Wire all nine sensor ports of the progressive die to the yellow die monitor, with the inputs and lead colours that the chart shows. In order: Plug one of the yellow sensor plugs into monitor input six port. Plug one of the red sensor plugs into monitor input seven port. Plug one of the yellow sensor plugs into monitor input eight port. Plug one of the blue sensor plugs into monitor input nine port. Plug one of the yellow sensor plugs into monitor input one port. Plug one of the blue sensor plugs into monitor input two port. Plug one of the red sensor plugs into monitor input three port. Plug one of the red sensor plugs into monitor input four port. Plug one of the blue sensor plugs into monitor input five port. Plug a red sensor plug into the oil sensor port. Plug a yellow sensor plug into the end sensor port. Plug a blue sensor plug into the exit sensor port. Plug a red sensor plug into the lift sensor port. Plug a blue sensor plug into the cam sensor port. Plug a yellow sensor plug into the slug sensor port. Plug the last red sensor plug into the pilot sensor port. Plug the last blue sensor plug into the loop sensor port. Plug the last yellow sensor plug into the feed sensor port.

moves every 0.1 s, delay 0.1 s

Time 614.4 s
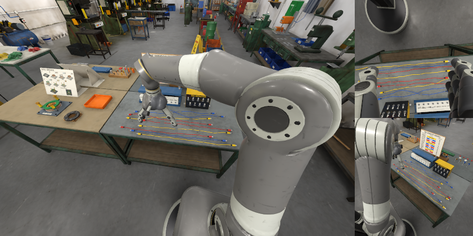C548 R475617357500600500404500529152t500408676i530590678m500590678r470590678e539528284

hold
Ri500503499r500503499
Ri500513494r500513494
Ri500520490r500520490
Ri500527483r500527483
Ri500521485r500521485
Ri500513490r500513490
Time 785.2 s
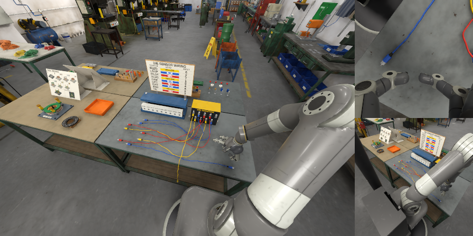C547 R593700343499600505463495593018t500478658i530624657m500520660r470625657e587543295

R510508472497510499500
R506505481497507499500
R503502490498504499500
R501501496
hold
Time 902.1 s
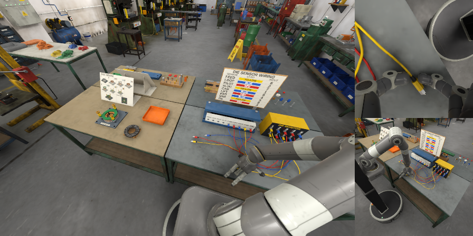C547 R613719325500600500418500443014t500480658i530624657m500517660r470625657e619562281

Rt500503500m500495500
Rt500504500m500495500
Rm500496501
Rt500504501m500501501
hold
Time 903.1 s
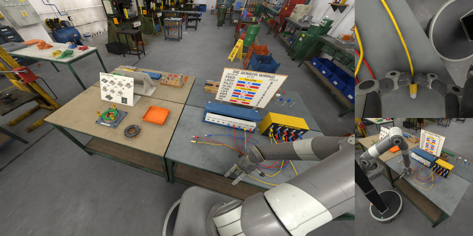C548 R613720325500600500418500443000t500485656i530617664m500509658r470617664e619562281

R499498499i500493505m500488494r500493505
R499495500t500507497i500495504r500493505
R500488503500501500500t500508496i500495503
R500482506500502499500i500497502m500487493r500494504
R498478512501505499500t500507497m500489494
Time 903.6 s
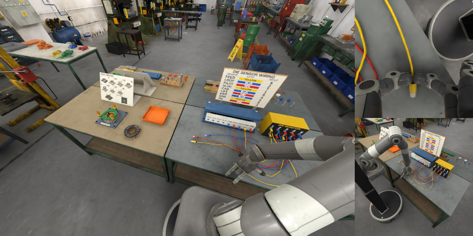C548 R613715326501600500417501444000t500485657i530605672m500508659r470609669e617559279

R495478522501508499500t500504499m500493497r500496502
R494481533501511499500i500503498m500494497r500497502
R493485542502513498500t500505498m500492496r500496502
R492490547502515498500t500507497m500490495
R490494549501517497500t500508496m500489494e490507530
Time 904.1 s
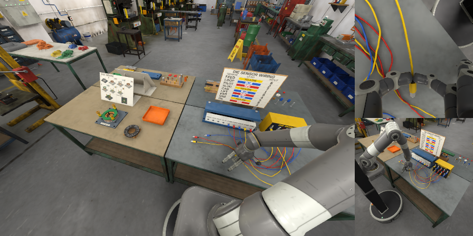C547 R609705345504600503407505464000t500485658i530605672m500509660r470603673e611556286

R490496551501517497500m500487493r500497501
R491496551502517497500t500508496i500503498
R491495551502517497500t500509495m500487492r500497501
R490495551501516496500m500486492r500496502
R490495551501516496500r500496502
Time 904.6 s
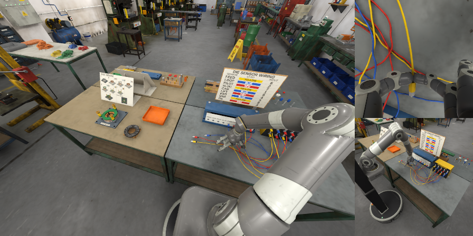C547 R604703373510599502401511496000t500486658i530605672m500508660r470598675e603562304

R491495551501517496500
R492496550501516496500r500498501
R492499547501514497500
R494504541501512497500e487525527
R498508534500509498500
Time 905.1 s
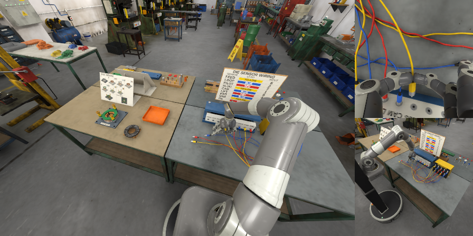C548 R601702399516599499405516525000t500486658i530605672m500508660r470595676e594574322

R500512525501505499500t500507496i500503498m500489494r500501499
R502513517501502499500t500505498i500505496m500493496r500504498
R502510509t500504498i500508494m500495497r500509495
R502507505i500510493r500512494
Rr500511494
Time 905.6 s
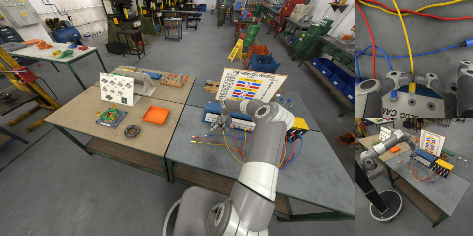C548 R601708408517598498406517530000t500486658i530608670m500508660r470603672e591583328

R500501500r500505497
Ri500503497
Ri500501499r500498501
R500500501
R500498505
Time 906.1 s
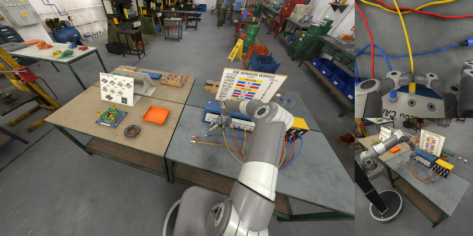C548 R601708408518598498406517529000t500486658i530611668m500508660r470607670e591584328

R501495508
R501496508500501500500
R502499506
R502500506
R502500506
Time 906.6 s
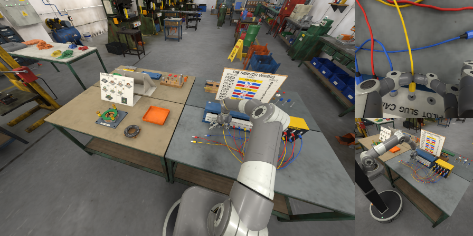C548 R602707412517598498406517530000t500486658i530611668m500508660r470607670e590586330

R501499505i500503498m500494497r500498501
R501499506i500502498r500497502
R502498507t500505498m500493496
R502498508t500505497i500501499m500492495
R503498509t500506496i500496503m500490494
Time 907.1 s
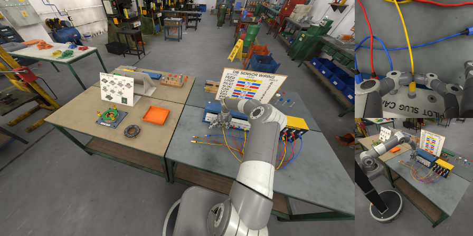C547 R602707414517598498406517530000t500486659i530612667m500509661r470604672e590588331

R503498510t500507496i500494504
Ri500496502m500489493
Rt500508496m500488493r500499500
R501499503t500508495i500497501m500487492r500498501
R500499500t500509495i500494503r500497501
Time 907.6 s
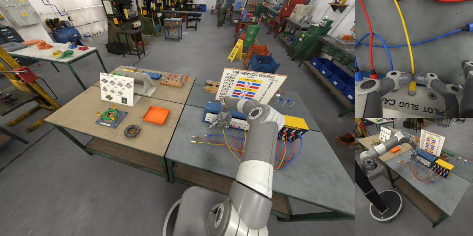C547 R603707415517598498406517531000t500486659i530607670m500509661r470603672e589589332

R500499498i500493504m500486491r500497502
R499499497t500510494i500494503m500485490r500496502
Rt500507496i500494503m500488493r500495502
Rt500508495i500495502m500487492
R500500498t500509494m500486491r500497501
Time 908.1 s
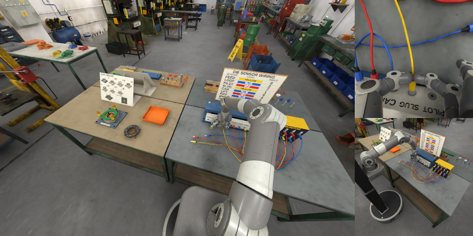C548 R603707414518598498406517530000t500486659i530597675m500508661r470596675e590587331

Rt500510494i500498501m500484490
Rm500485490
Rt500506496i500507497m500491493r500507497
Rt500498498i500517491m500502497r500519489
Rt500493500i500522487m500510499r500523486
R498499499t500492501i500516489m500511500r500519487
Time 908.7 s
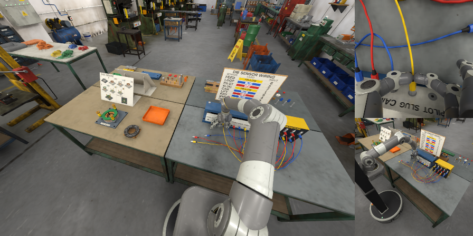C548 R603707414518598498406517530001t500485657i530607670m500510659r470608669e590587331

Rt500494500i500513490r500513490
Rt500497500i500508493m500503501
hold
Rr500501499
R500498498i500504497
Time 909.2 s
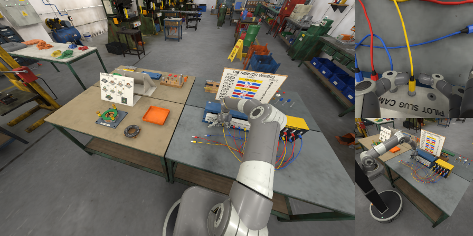C548 R602707414518598498406517530018t500478658i530622660m500519660r470625657e590587331

R499495496
R497488491499500501500i500503497
R495483487499499502500i500501499
R492481485499497503500
R489483484499494504500
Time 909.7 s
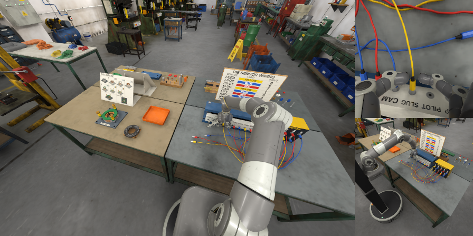C548 R600701409516599498406516529018t500478658i530625656m500519660r470625657e591579326

R483488487499490504500
R480494489499487503500
R477499492499484503500
R477502494499483502500e503498496
R477503495500482502500
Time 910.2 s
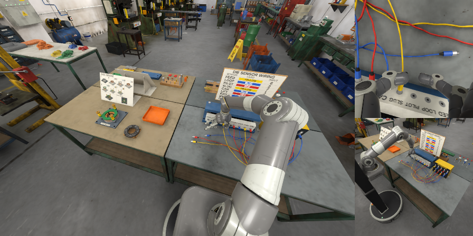C548 R590697403510599500401510505018t500478658i530625656m500519660r470625657e593573322

R476503495500482502500
R475503495500482502500
R475504495499482502500
R476504495499483502500
R476504494499483502500
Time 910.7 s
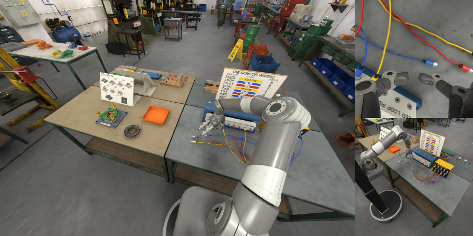C548 R576699401507600502405507471018t500478658i530625656m500519660r470625657e592572322

R476503494500482501500
R476503495500482501500
R476503495499482502500
R476504495499482502500
R476503495499482501500
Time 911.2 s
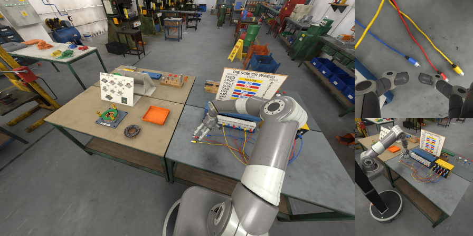C548 R563701398503600503420504440018t500478658i530625656m500519660r470625657e590572323

R476503495499482501500
R476503495499483501500
R477503495498483501500
R479503495498484501500e498507505
R482503496499487501500
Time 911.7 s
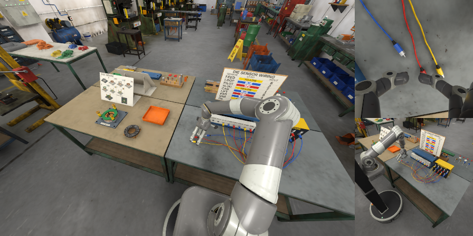C548 R550702395501600501445501417018t500478658i530625656m500519660r470625657e588574326

R487502497500491501500
R492501499500495501500
R497500500500498500500
R500500500500499500500
hold
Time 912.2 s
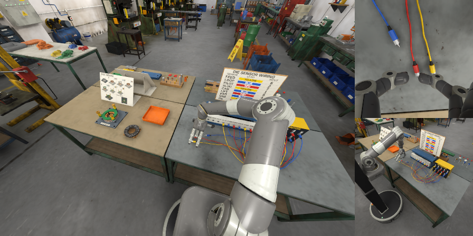C548 R545703394500600501456501410018t500478658i530625656m500519660r470625657e587575327

hold
R503506499
R507513497
R512521496499499500500
R514526495
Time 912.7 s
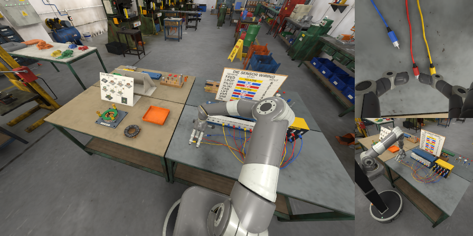C548 R547707393500600500456500410018t500478658i530625656m500519660r470625657e588578327

R511525496500499500500
R505520497
R497511500
R491506500
R489503501
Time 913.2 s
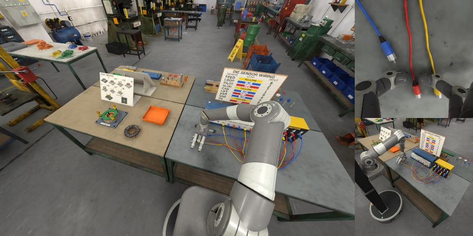C548 R549717392500600500457500410018t500478658i530625656m500519660r470625657e588583330

R491503501
R495504501
R498505500
R499504500
Rm500501500
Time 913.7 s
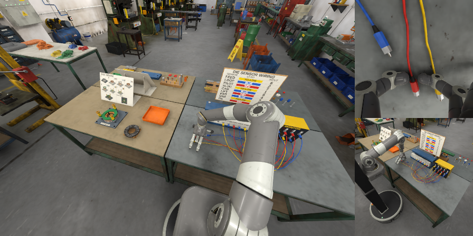C547 R546719393500600499457499410017t500478658i530625656m500518660r470625657e587584331

hold
R499503500
Rt500504500m500497501
Rt500505500
Rt500505500m500496501
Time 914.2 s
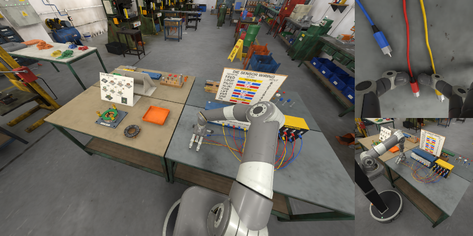C547 R546719393500600499458499409014t500480658i530625656m500517659r470625657e587585331

Rt500504500m500496500
Rt500503500m500496500
Rt500503500m500496500
Rt500503501m500496501
R501502499t500500499i500499501m500498499r500499501
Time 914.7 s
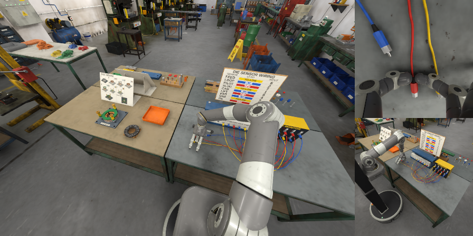C547 R546719393500600500457500410003t500485657i530625656m500511660r470625657e587584331

Rt500504498i500494505m500492496r500495505
Rt500508496i500493506m500487493r500493506
R501501500t500508496i500492506m500486493r500493506
R501499500i500492506r500492506
R501496501t500508496i500492506r500492506
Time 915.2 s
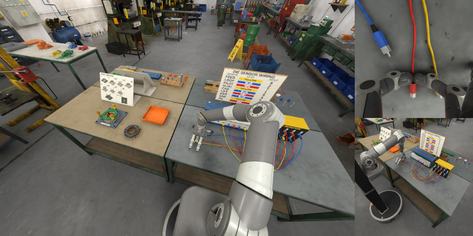C547 R546719392500600499457499410000t500486657i530619662m500509659r470620661e587584331

R502488501501501500500i500492506r500492506
R503482501501503500500t500507497i500492505m500489494r500492505e504489493
R506478502501506500500t500505498i500492505m500493496r500492505e505487492
R509478502501509499500t500504498i500492505m500494497r500492505e504485491
R513481504501513499500t500504498i500492505r500492505
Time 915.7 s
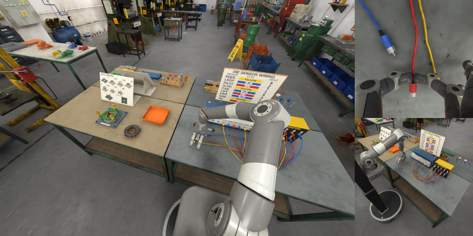C548 R548711393500600501451501413000t500486658i530607670m500509660r470607670e589578327

R516487505501516499500i500492505r500492505
R518491507502518499500t500506497i500493504m500491495r500494503
R519495506502518499500m500490495
R519497506502518499500t500507496i500498501m500489494
R519497506502518498500t500508496i500499500m500487493r500498501
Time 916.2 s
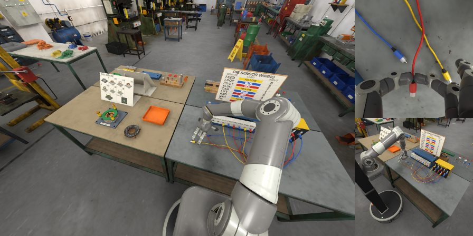C548 R558705396503600503426504433000t500486658i530597676m500509660r470598675e590574325

R518497506502518498500t500509495m500486492r500497501
R517497506501518498500i500499500
R519497505501518498500t500509495i500498500
R519497506502517498500
R519496506501518498500
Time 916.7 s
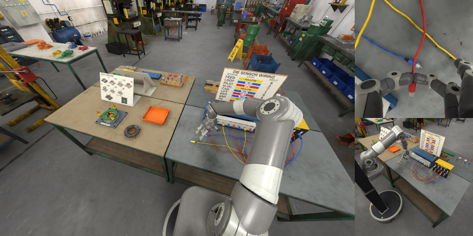C548 R568704399507600505408509462000t500487657i530595676m500509660r470595676e589572324

R518496506501518498500
R518497506501518497500
R518497506501518497500e499503502
R518497506501518498500
R519497506500518498500
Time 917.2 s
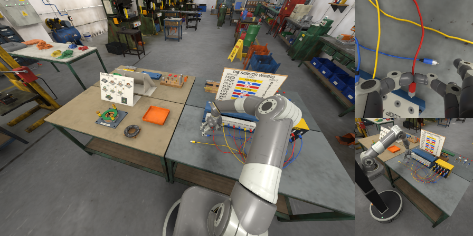C548 R578702403513599503401513496000t500487658i530594676m500509660r470595676e588573325

R518498507500517497500
R516500508500516497500
R515504509500513498500
R513508510500510499500
R509512510500506499500
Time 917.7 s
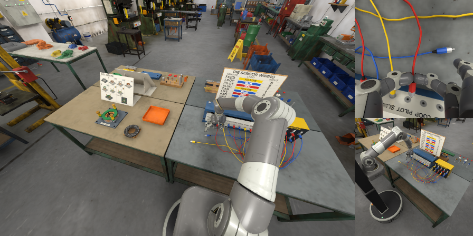C548 R588702407517599498405517525000t500487658i530594676m500509660r470595676e586578329

R505514510500503499500t500508496m500488493
R503512508t500507496i500500501m500489494r500499500
R502508505t500504498i500499501m500493497
Ri500499501
hold
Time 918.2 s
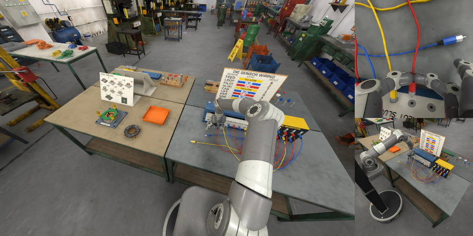C548 R590708411518598497406518530000t500487658i530594677m500509660r470593676e585584332

R500500500r500501500
Ri500501500
R501500501
R502498505
R502497510499501501500
